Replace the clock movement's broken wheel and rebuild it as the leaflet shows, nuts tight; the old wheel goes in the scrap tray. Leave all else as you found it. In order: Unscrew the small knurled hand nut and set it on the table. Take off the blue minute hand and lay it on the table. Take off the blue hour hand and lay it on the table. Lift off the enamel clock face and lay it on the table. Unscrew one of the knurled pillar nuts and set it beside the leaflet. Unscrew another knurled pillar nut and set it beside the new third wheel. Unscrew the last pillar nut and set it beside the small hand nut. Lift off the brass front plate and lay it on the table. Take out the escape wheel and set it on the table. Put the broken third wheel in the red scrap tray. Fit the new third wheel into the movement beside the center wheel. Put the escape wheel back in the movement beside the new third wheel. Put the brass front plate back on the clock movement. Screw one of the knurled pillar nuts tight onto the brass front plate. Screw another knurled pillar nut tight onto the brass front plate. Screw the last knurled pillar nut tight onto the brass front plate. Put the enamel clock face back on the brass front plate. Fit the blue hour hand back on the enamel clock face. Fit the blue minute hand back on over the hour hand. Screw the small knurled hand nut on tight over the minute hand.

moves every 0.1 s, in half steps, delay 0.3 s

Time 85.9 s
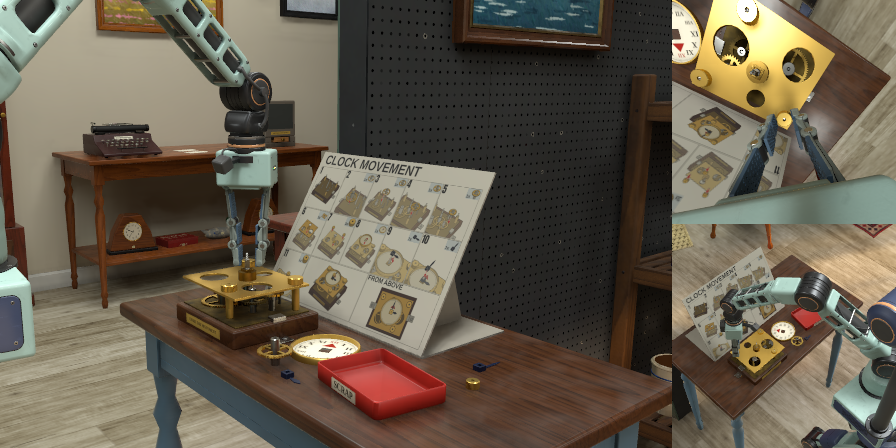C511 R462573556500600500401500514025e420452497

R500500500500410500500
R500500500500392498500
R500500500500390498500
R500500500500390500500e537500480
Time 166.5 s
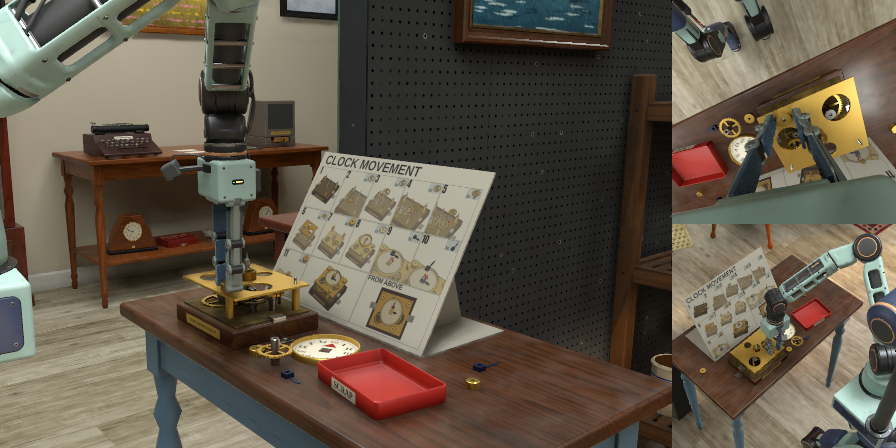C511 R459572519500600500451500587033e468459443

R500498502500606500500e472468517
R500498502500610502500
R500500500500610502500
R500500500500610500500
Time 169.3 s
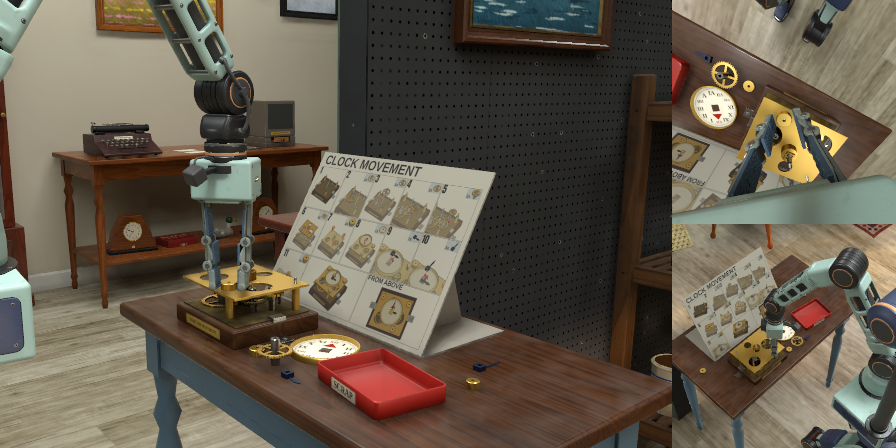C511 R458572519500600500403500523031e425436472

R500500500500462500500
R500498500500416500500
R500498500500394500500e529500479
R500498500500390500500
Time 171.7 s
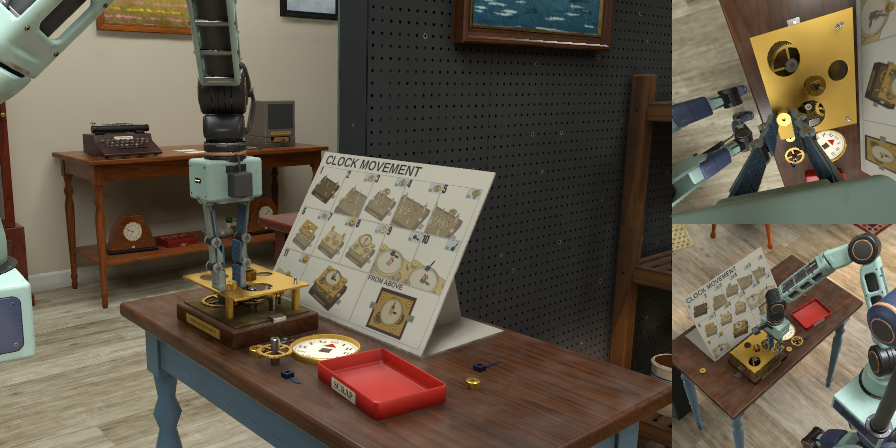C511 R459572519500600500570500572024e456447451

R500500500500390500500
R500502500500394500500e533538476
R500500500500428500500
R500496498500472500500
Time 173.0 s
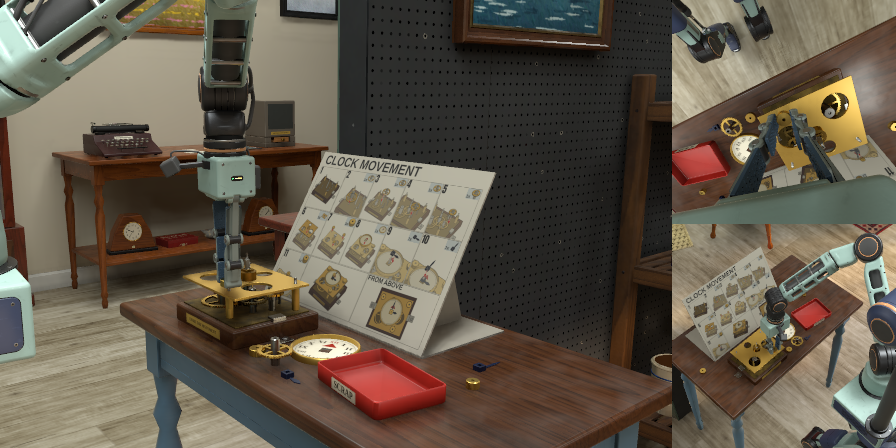C511 R459571519500600500452500588024e468459442

R538460484500508500500
R564478471500514502500
R585506460500520502500
R594522456500522500500
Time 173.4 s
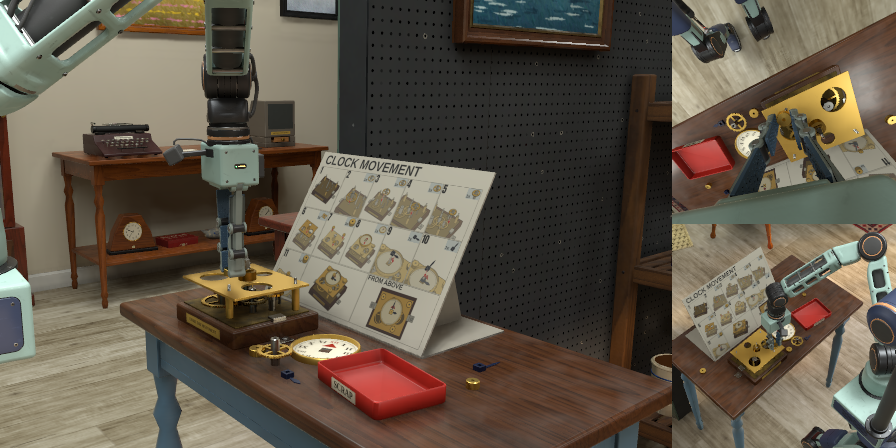C511 R461565518500600500454500589024e466457440

R596524456500524498500e517524467
R596524456500524498500
R598524456500522498500
R596524456500522498500
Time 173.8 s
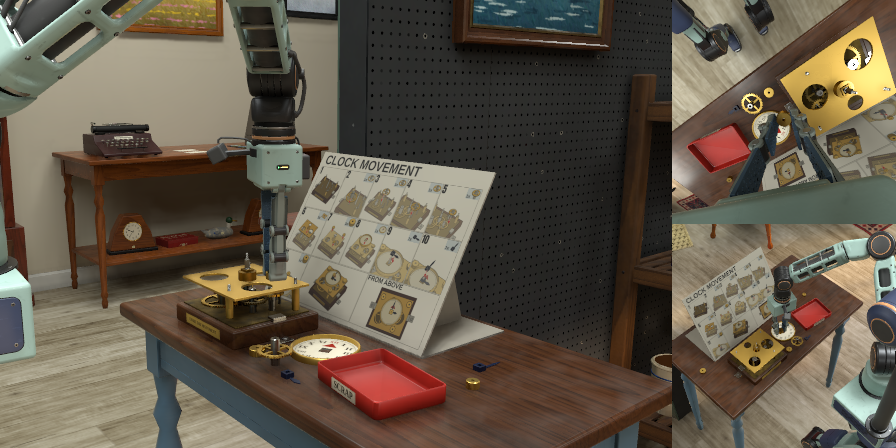C511 R480566509499600501467499595024e467458431

R594524456500522498500
R594522456500522498500e517534483
R594522456500522498500e518538487
R596524456500522498500e519538491
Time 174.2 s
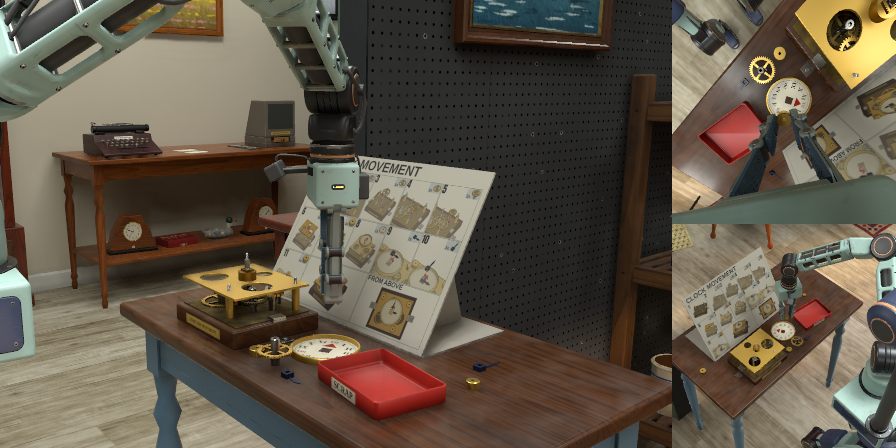C511 R501572499499600500484500599024e471464425

R594524456500522498500e518538497
R592526457500522498500e518542501
R585530462500520498500
R565540473500514498500
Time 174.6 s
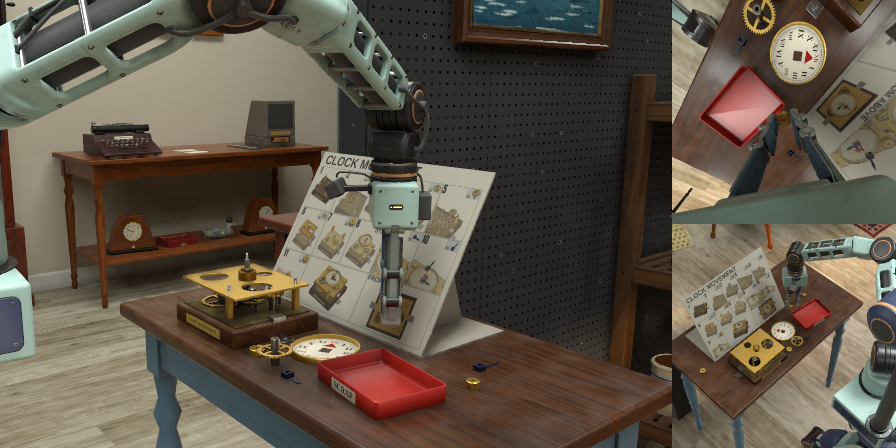C511 R522577490499600500501500600024e476473422

R540552483500510498500
R519550493
R504536499
R500522502
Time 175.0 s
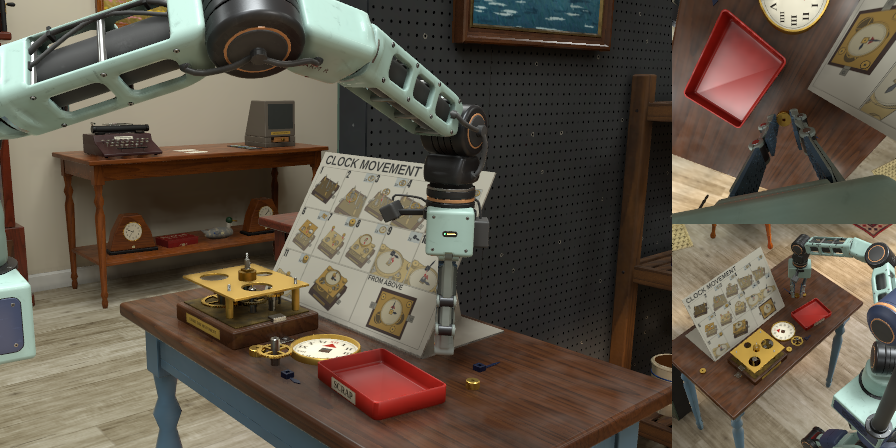C511 R538585482499600500515500599024e480483423

R498514500
hold
hold
hold
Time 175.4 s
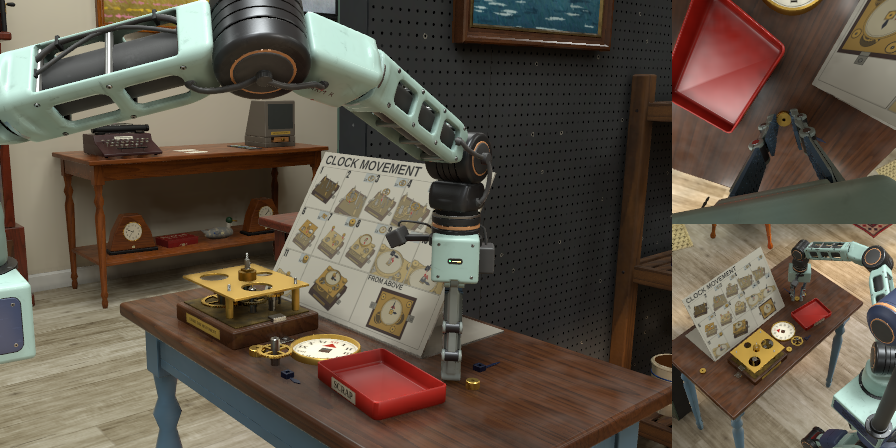C511 R540592482500600500516500599024e482488425

R500504500500500500510
hold
hold
hold
hold
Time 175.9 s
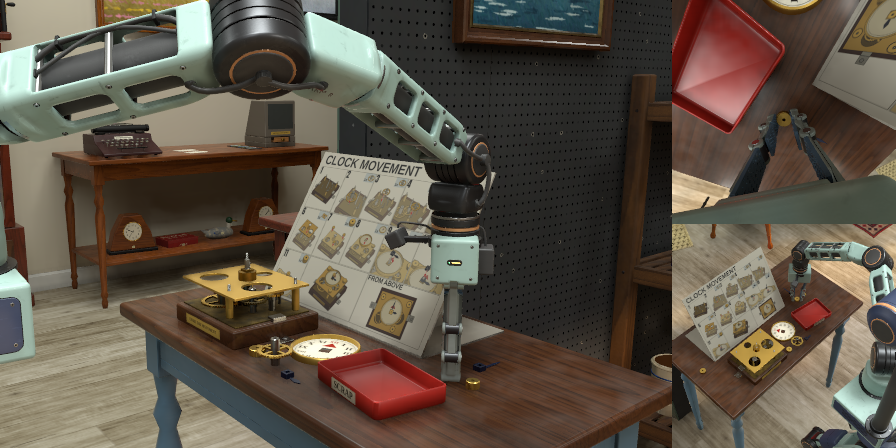C511 R539593482500600500516500599026e482488425

hold
R500490500
R498478502
R489460508500502500500
R476448516500506500500e489464496
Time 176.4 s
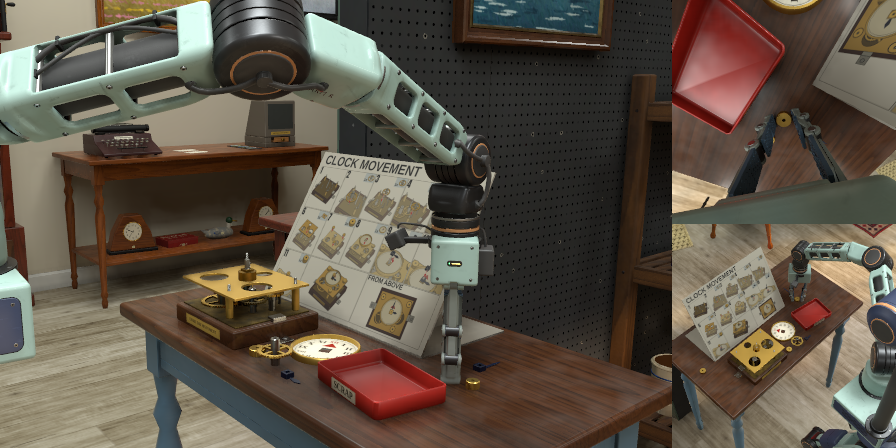C511 R539593482500600500516500599033e482488425

R455446532500514500500e486456500
R435456547500520500503e482450511
R422464557500522500500e481450519
R418470558500522502500
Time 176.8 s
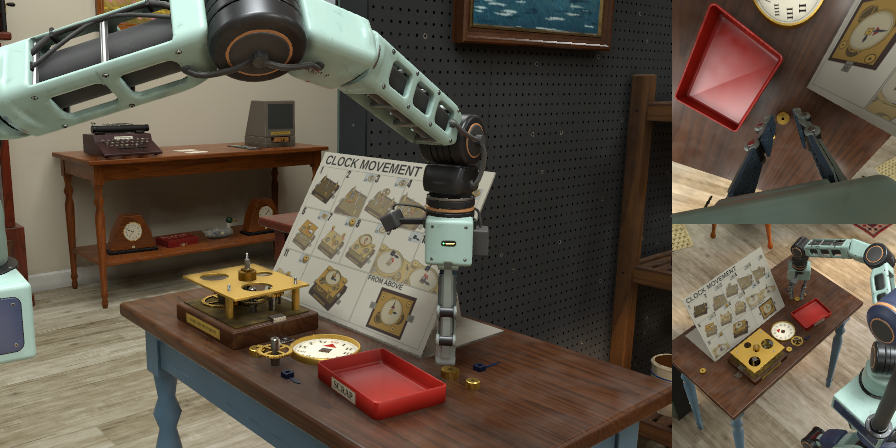C511 R537585483500600500518500598034e480483424

R418472558500522502500
R419472560500524502500
R417470562500524502500
R418472558500522502500e479466534
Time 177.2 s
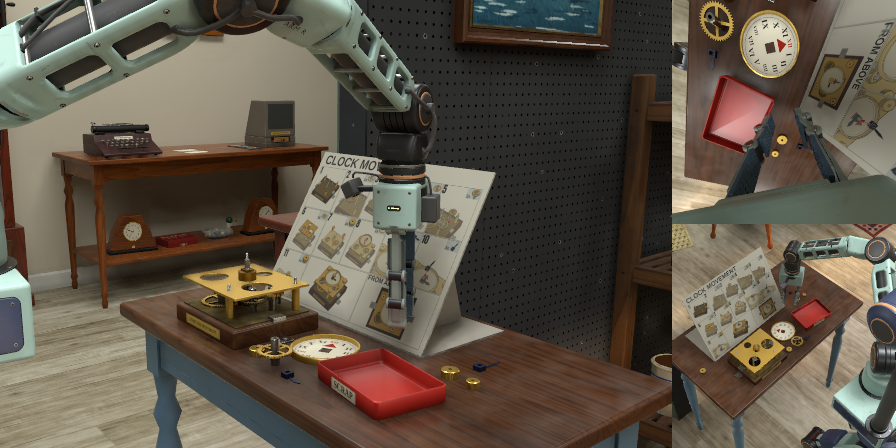C511 R521577495501600500533499594037e476471427

R418472558500522502503e481470533
R418472558500522502500
R418472558500522502500
R420472558500524502500
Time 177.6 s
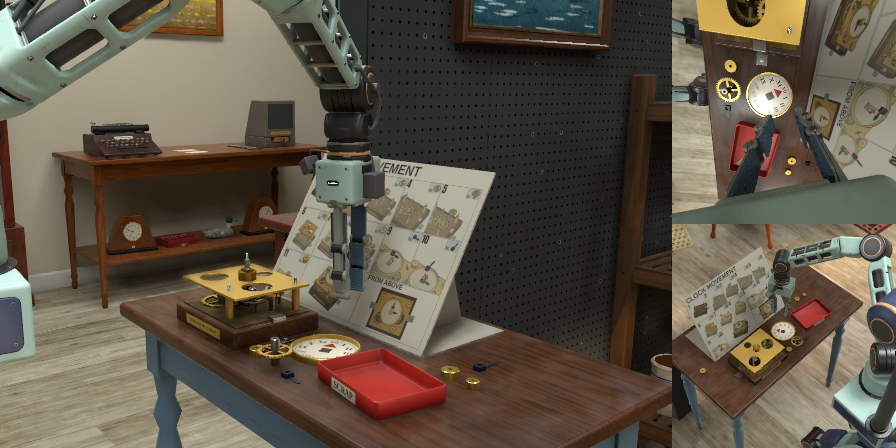C511 R505571506501600500548499588037e470462435

R420472558500524502500
R420474558500522502500e474480541
R422480555500520502500e477486542
R426492553500520502503e479492544
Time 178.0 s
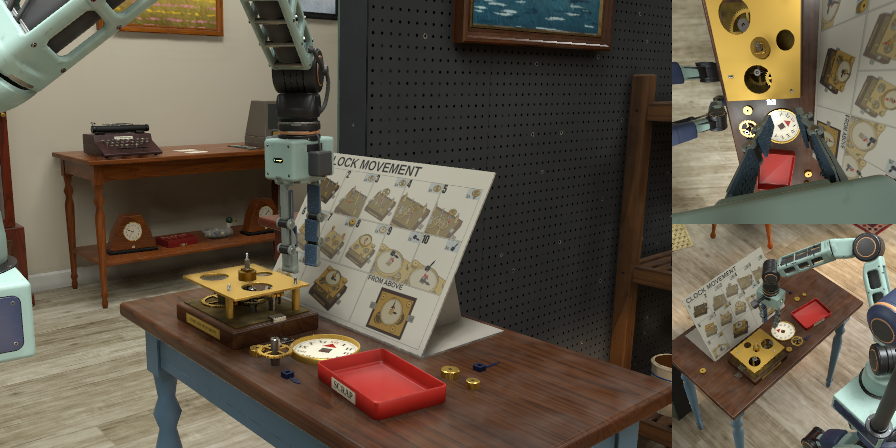C511 R485564521501600500565499576040e464454445

R447516537500514500500e490502538
R473536519500508500500
R491534508
R496522503502500502500
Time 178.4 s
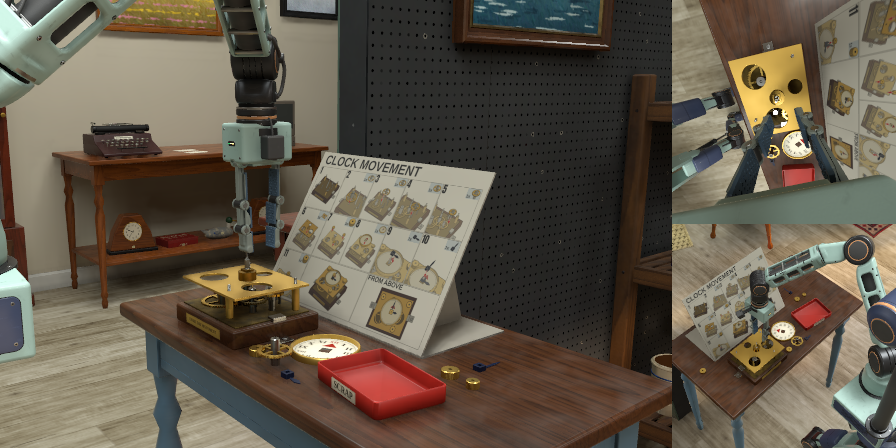C511 R467560533501600500576500564040e458451455

R500510500
hold
hold
R500500500
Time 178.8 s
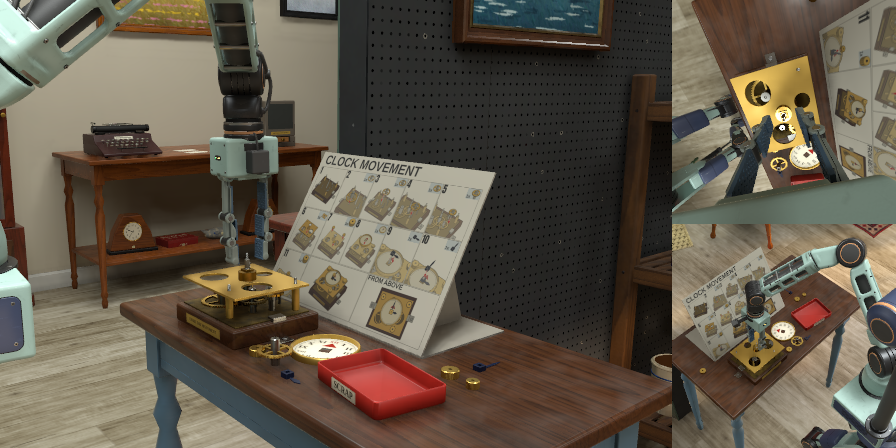C511 R464566536500600500579500562043e459453459

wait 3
R500506500
R500512498
R500522498
R500526500
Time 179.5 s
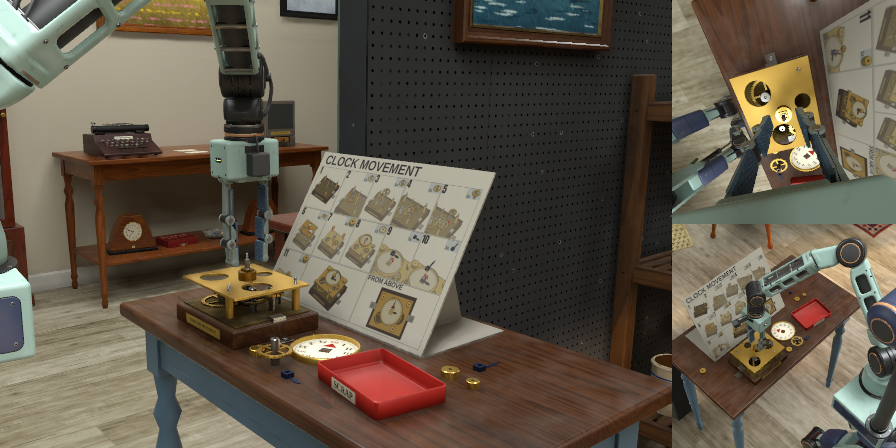C511 R464567536500600500579500562043e459453459

R500524500
R500516500
hold
R500502500
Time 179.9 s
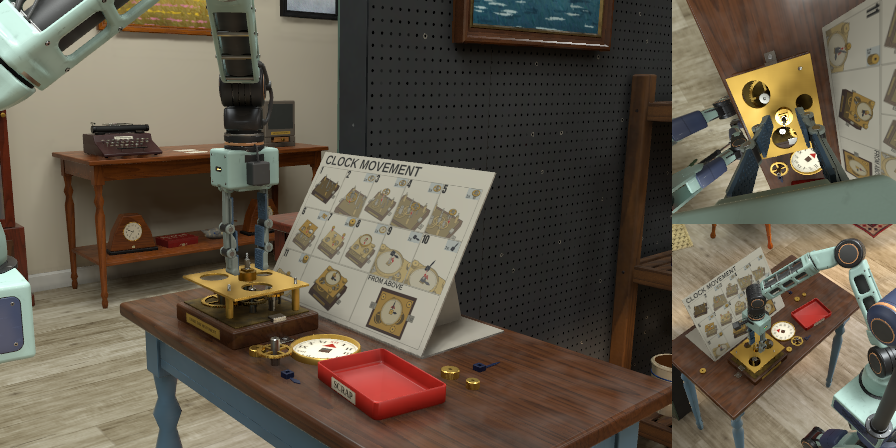C511 R464571536500600500579500562043e460455460

R500500500500500500460
R500500500500500500460
R500500500500500500460
R500500500500500500466
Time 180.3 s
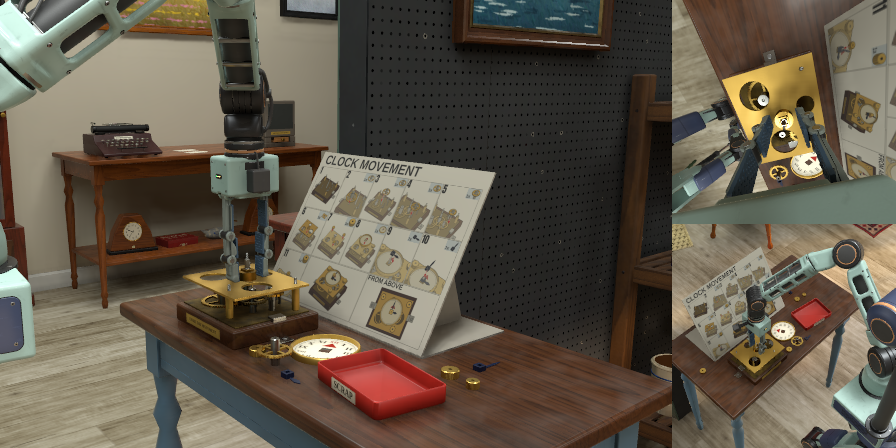C511 R464573536500600500579500562043e461456461

hold
hold
hold
hold
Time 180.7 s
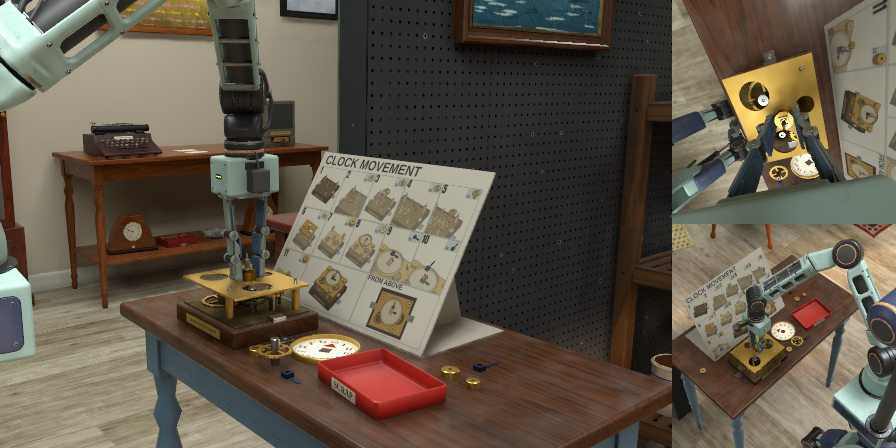C511 R464573536500600500579500562030e461456461

R500490498
R500476498
R500450500
R500428500
R498414500500502500500e480470477
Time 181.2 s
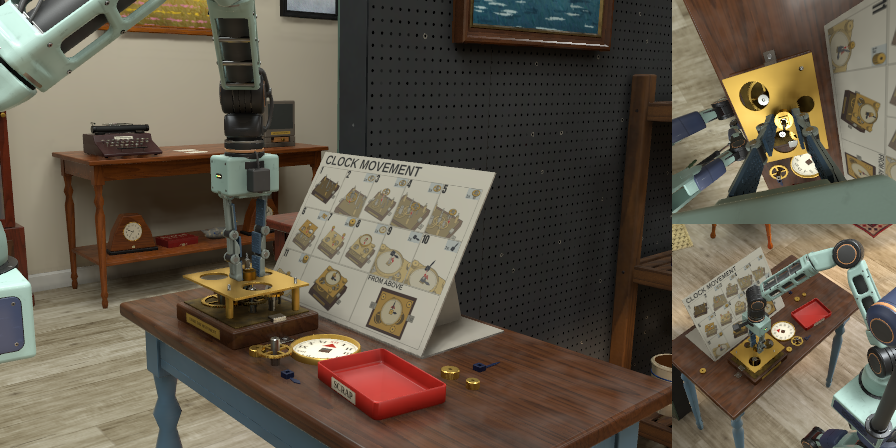C511 R464573535500600500579500562030e461456461

R495412507500508500500
R476436528500536500500
R454464554500566500500
R439500571500582500500
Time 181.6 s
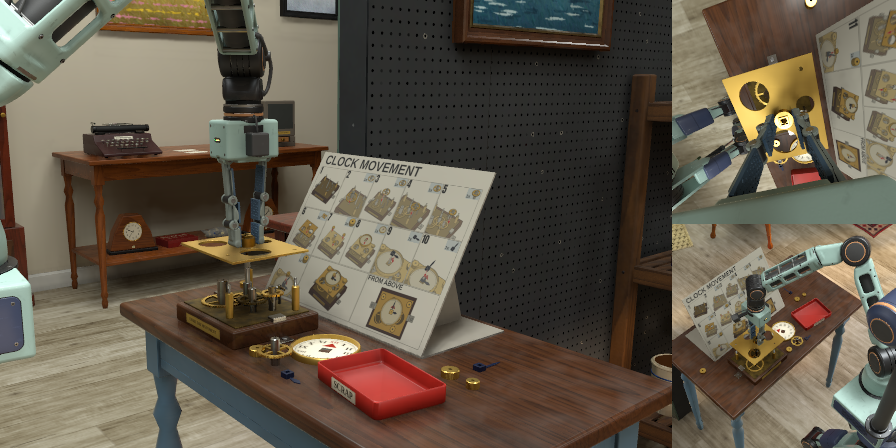C511 R464556536500600500579500561030e457450457

R436524577500592500500e469512582
R434534580502596500500e469522584
R435534575502594502500
R435534573502592502500
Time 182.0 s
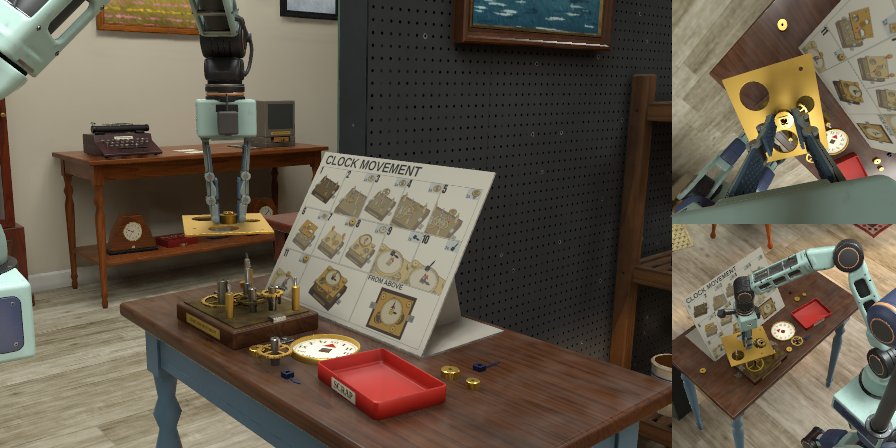C511 R453552548500600499599500512030e449446465

R441540571502586500500
R454552554502566500500
R469562535502546500500
R488566516502524500500
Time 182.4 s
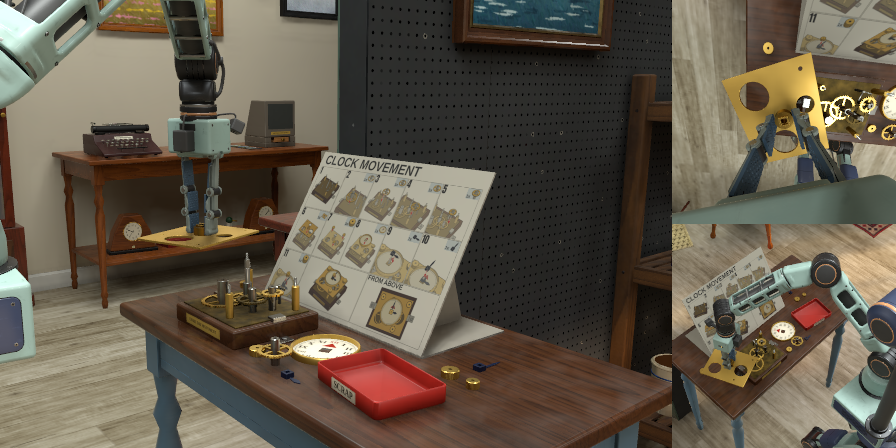C511 R439561565500600499583499444030e441452484

R495566505
R500566500
R500562498500500502500e515536518
R500548500
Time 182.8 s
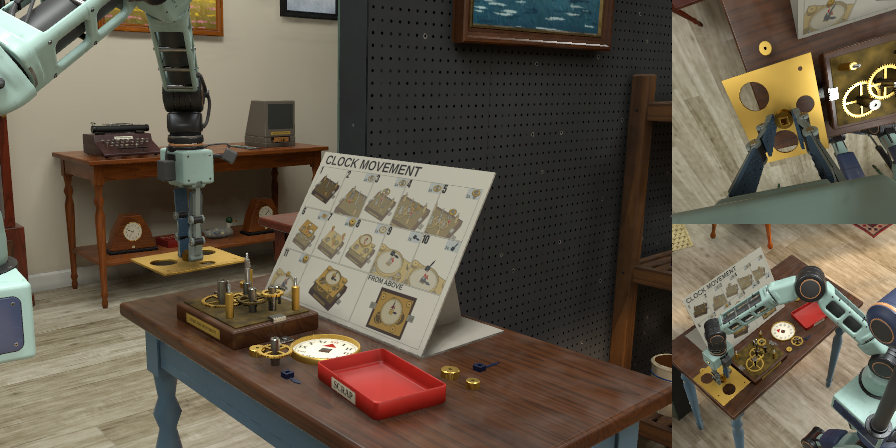C511 R433576572501600499562499421030e436459496

R502536500
R500520500
R500510498
hold
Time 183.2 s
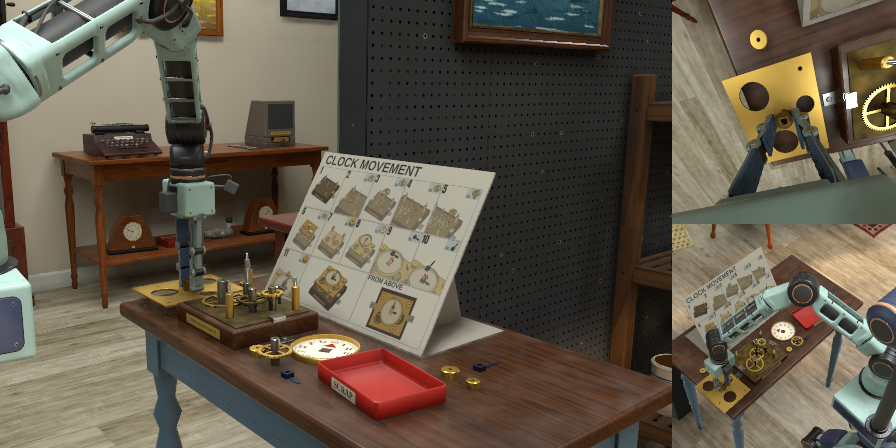C511 R433589572500600499562500421030e438467500

hold
hold
R500502500502500500512
hold
hold
